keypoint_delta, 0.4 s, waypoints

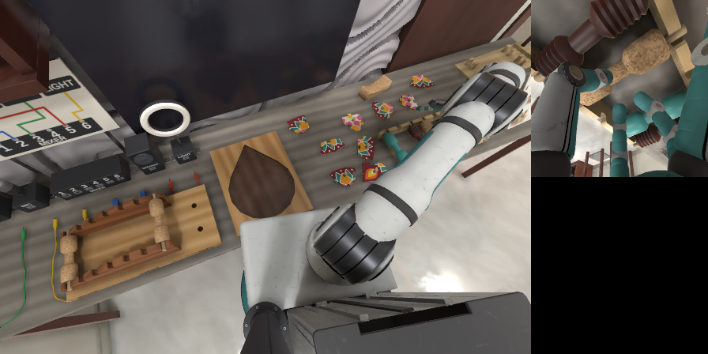R 698 764 582, 7 100 3, 93 -8 35, 35, tips 0 -26 147, 112 -37 130, 16 21 147, -15 21 147, -113 -37 129. Base. Camera 844, 0 90 43, 100 0 0

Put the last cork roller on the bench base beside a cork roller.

R495543499500502499508499503t500500500i501500499m500500500r500500500l500500500
